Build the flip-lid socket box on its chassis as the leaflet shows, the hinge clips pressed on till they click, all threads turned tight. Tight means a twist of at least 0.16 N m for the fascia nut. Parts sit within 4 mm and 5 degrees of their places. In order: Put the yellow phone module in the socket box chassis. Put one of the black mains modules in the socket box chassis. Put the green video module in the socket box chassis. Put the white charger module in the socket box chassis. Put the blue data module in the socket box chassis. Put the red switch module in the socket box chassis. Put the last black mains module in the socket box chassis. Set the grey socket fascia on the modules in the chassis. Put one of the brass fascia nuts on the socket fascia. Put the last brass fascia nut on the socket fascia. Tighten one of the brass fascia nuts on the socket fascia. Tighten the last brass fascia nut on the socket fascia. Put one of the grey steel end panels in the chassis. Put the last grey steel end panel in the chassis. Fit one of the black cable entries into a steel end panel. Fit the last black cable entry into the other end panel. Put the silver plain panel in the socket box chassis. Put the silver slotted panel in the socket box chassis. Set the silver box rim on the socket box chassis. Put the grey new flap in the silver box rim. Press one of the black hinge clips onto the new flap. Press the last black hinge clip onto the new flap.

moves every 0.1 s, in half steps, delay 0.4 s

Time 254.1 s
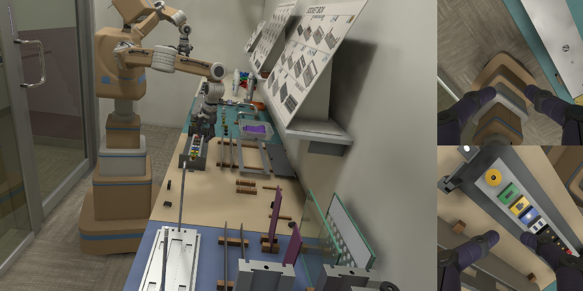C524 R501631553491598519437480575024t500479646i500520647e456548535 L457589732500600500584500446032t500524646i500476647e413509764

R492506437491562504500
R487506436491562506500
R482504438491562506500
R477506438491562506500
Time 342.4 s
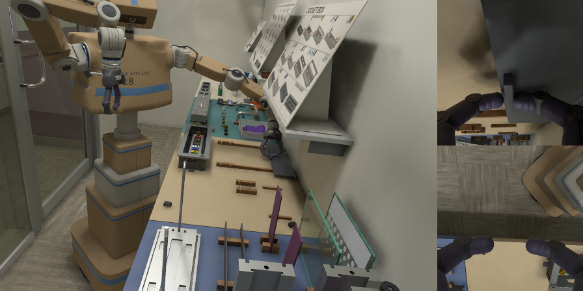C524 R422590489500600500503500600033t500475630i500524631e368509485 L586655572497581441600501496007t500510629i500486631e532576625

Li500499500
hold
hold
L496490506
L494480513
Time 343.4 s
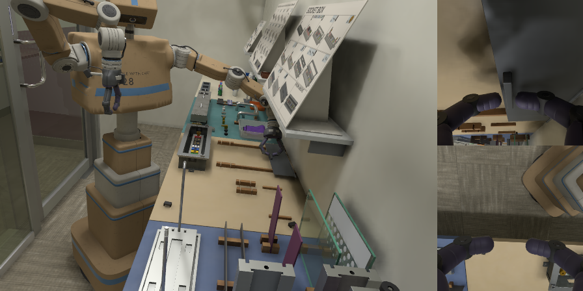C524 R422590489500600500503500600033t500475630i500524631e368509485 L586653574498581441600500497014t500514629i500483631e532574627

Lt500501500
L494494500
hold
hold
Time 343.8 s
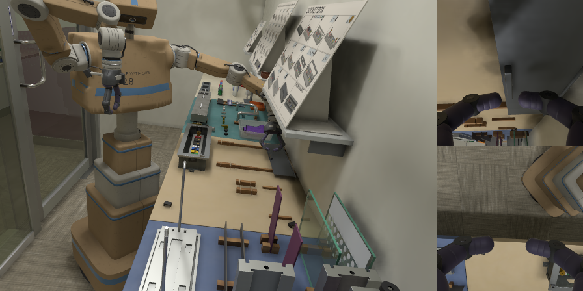C524 R422590489500600500503500600033t500475630i500524631e368509485 L586650577498581441600500497017t500517630i500483631e534570633

hold
L496510491
L494522481
L494526479500498500500
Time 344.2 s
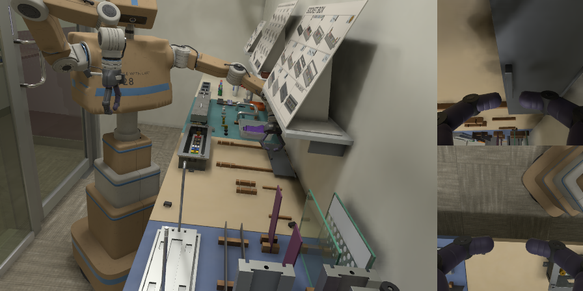C524 R422590489500600500503500600033t500475630i500524631e368509485 L586649577498581441600500497018t500518630i500483631e534570633

L496520484
L496510491
hold
hold
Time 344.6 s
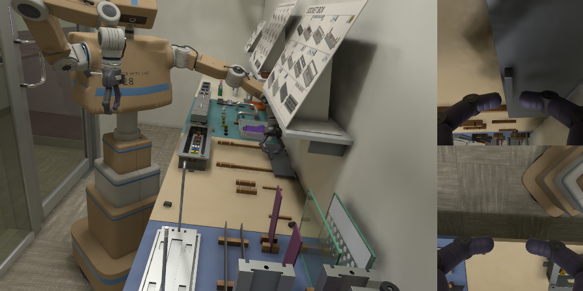C524 R422590489500600500503500600033t500475630i500524631e368509485 L586653574497581441600501496018t500518630i500483631e533572629

Lt500495500i500505500
hold
Li500505500
Lt500497500i500500499
Lt500497500
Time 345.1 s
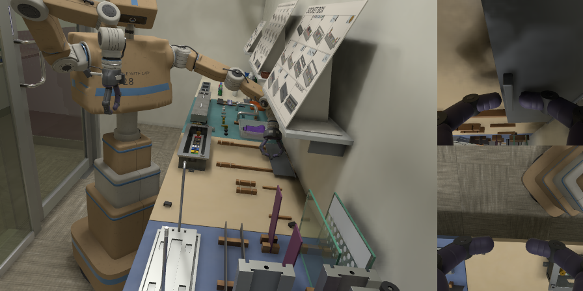C524 R422590489500600500503500600033t500475630i500524631e368509485 L586655572498581441600501497017t500517630i500483631e532576625

hold
Lt500498498i500508496
Lt500495496i500514493
Lt500492494i500518490
Lt500492494
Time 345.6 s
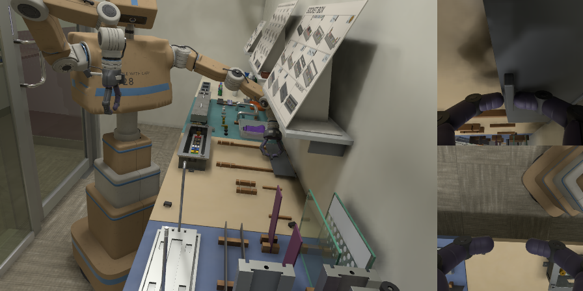C524 R422590489500600500503500600033t500475630i500524631e368509485 L586655572498581441600500497009t500511630i500486630e532576625

Lt500490494i500516491
hold
Lt500489493i500517490
Li500518490
Lt500488492i500518489
L494494502i500519488
L492480501t500487491
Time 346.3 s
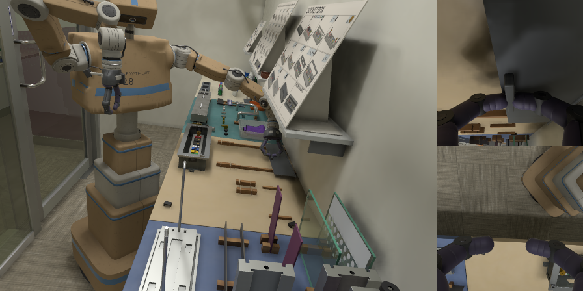C524 R422590489500600500503500600033t500475630i500524631e368509485 L586655572498581441600501497003t500510629i500491629e532576625

L483468500i500520487
L458466502t500486490i500521485
L436472502t500485489i500522484
L435474500
L444478499
L443480497
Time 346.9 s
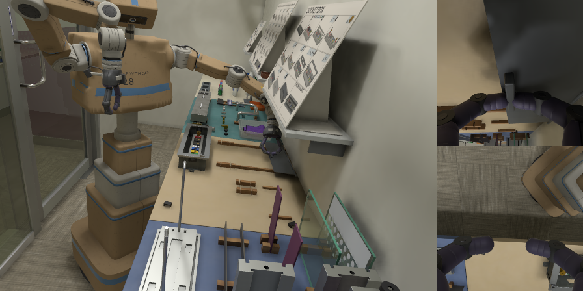C524 R422590489500600500503500600033t500475630i500524631e368509485 L584652572498581441600501497003t500510629i500491630e533573629

L440480496
L442480495
L448482495
L452482494
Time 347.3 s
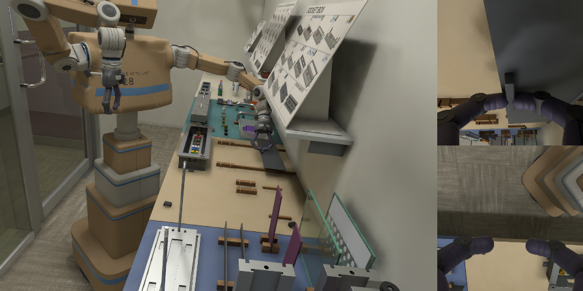C524 R422590489500600500503500600033t500475630i500524631e367509485 L572648573498581442600500498003t500510629i500491630e533569647

L454482493
L447478491500502500500
L443478488500504500500
L445476488
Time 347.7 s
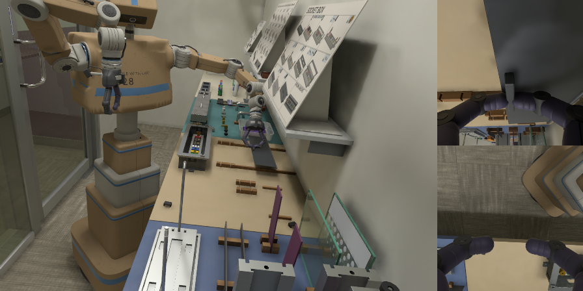C524 R422590489500600500503500600033t500475630i500524631e368509485 L561645572498581441600500498003t500510629i500491630e531568655

L450476488500506500500
L442472480500508500500
L429466473500510500500
L418458462500512500500
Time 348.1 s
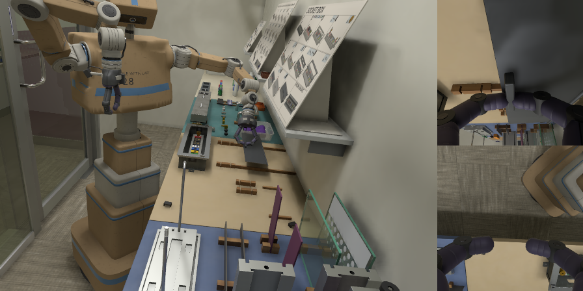C524 R422590489500600500503500600033t500475630i500524631e368509485 L550642569497581441600501496003t500510629i500491630e530567658

L413450451499514498500
L419452444500514500500e516486444
L428456441500514500500
L446470446500510500500
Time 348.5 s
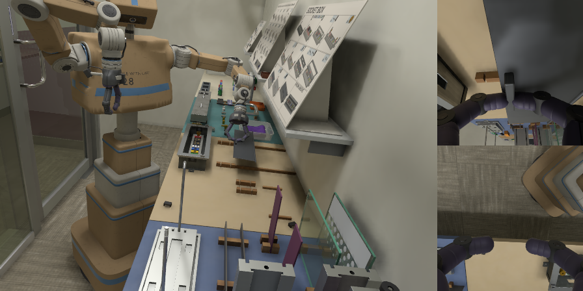C524 R422590489500600500503500600033t500475630i500524631e368509485 L537636565494581442600501491003t500510629i500491630e531566659

L462484455500508500500
L478500466500506500500
L484512476499504498500
L491512489499502498500
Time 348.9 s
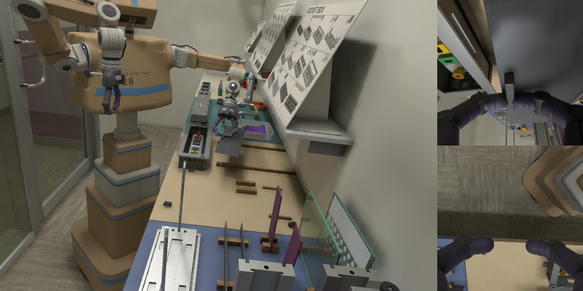C524 R422590489500600500503500600033t500475630i500524631e368509485 L521628553488581442598501481003t500510629i500491630e533563649

hold
hold
hold
hold
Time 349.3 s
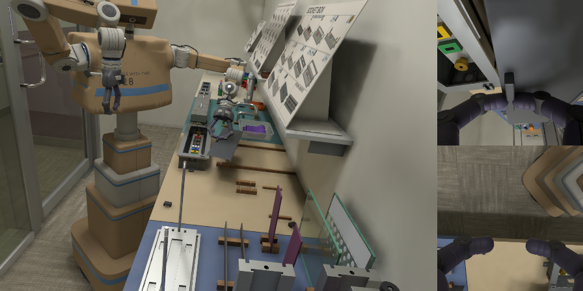C524 R422590489500600500503500600033t500475630i500524631e368509485 L517629546486581443597501478003t500510629i500491630e534564640

hold
L501496502
hold
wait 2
B497500504
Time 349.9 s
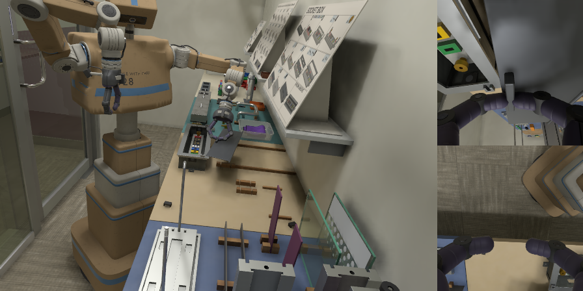C524 R422590489500600500503500600033t500475630i500524631e368509485 L517629546486581443597501477003t500510629i500491630e534565639

B488498517
B476495535
L494492507 B466492551
B460490560
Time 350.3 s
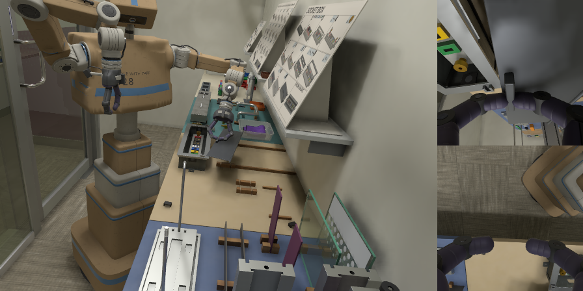C524 R422590489500600500502500600033t500475630i500524631e368509485 L517629546486581443597501477003t500510629i500491630e534565640

B459490561
B463492555
B472494543
B484497524
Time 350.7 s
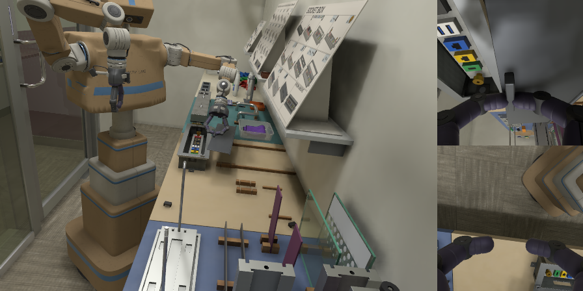C524 R424589498500600500491500600033t500475630i500524631e369509487 L512629566493581442599501489003t500510629i500491630e522565657

hold
hold
hold
hold
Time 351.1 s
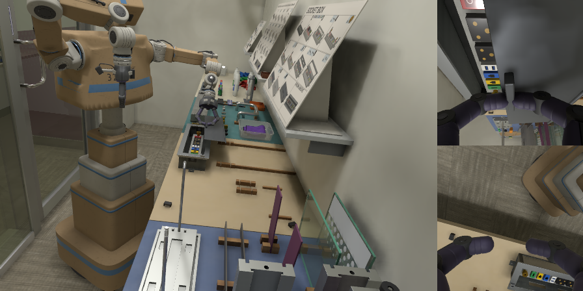C524 R425589509500600499477501597033t500475630i500524631e374509491 L503629588501581441600501503003t500510629i500491630e498565681

hold
hold
hold
hold
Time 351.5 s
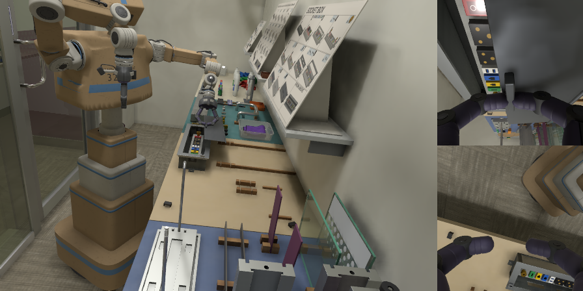C524 R426590509500600500477500597033t500475630i500524631e374509492 L503630589501581441600501503003t500510629i500491630e495565684

hold
L496494500
L490486497
L484480492
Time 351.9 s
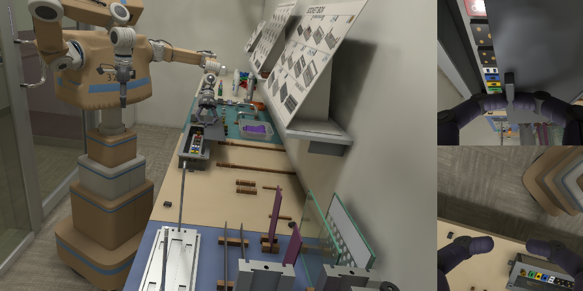C524 R426590509500600500477500597033t500475630i500524631e374509492 L503629589501581441600501503003t500510629i500491630e495565684

L468482480499504498500
L456490470
L450498466502504499500
L456504470502504499500
L460506475499504498500
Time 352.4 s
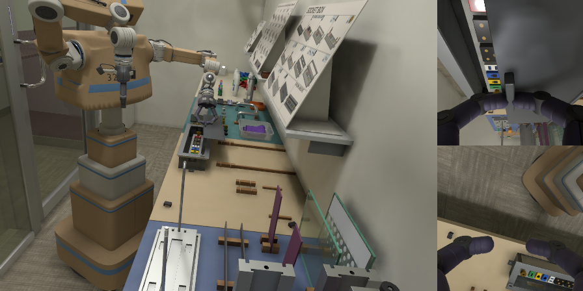C524 R426590509500600500477500597033t500475630i500524631e374509492 L501628588501581441600501503003t500510629i500491630e495564683

L461510477499504498500
L461516477
L460522475500504500500t500486490i500523483
L471524482
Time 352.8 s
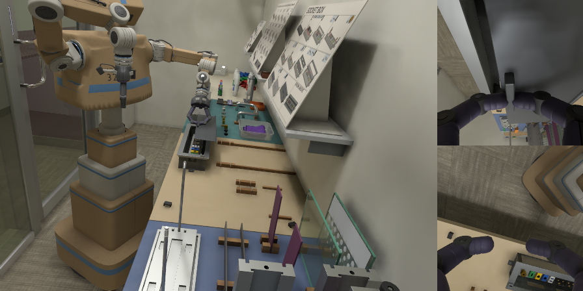C524 R426590509500600500477500597033t500475630i500524631e374509492 L492628582500581441600501500003t500510629i500491630e497565676

L481522490
L490510497
hold
L498496501
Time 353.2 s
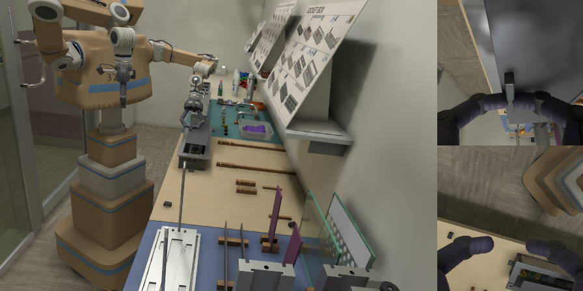C524 R426590509500600500477500597033t500475630i500524631e374509492 L484632576498581441600501498003t500510629i500491630e498568670

hold
hold
hold
hold
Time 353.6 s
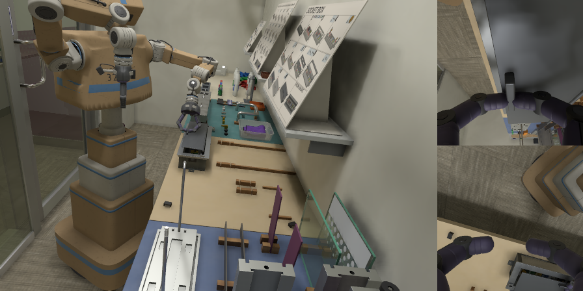C524 R426590509500600500477500597033t500475630i500524631e374509492 L482635575498581441600501497003t500510630i500491630e498571668

L499496503
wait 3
L498504501502500495500
L496512500504500490500
L496514500
L496512500
L498510501
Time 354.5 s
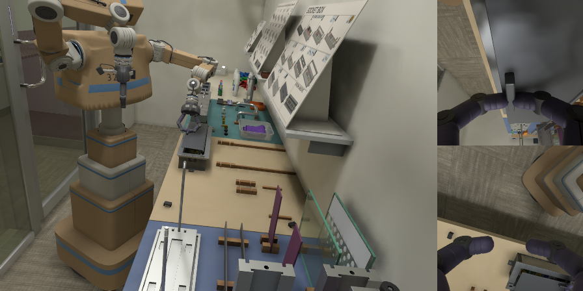C524 R426590509500600500477500597033t500475630i500524631e374509492 L482636575498581441600501497003t500510630i500491630e498571668

L499510503
hold
L499500503
hold
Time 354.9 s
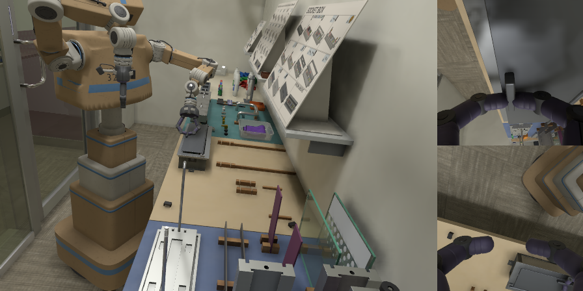C524 R426590509500600500477500597033t500475630i500524631e374509492 L482639575501582443600497497003t500510630i500491630e497573666

hold
L498498501t500489493i500518488
Lt500496498i500507497
Lt500501500i500499500
Lt500503500i500497500
Lt500505500i500495500
Lt500505500i500494500
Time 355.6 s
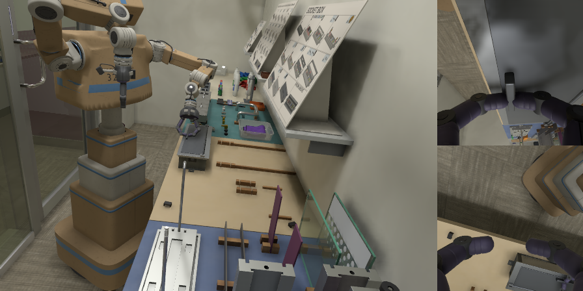C524 R426590509500600500477500597033t500475630i500524631e374509492 L482641575501582443600497497003t500511630i500491630e497574667

hold
hold
L498494501
L497484503
L498472505
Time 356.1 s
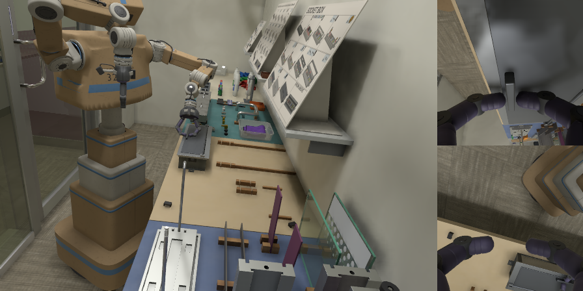C524 R426590509500600500477500597033t500475630i500524631e374509492 L482641575501582443600497497012t500515630i500487630e497574666

L499466507t500499500e505472502
L499466507
L498478505
L497490503
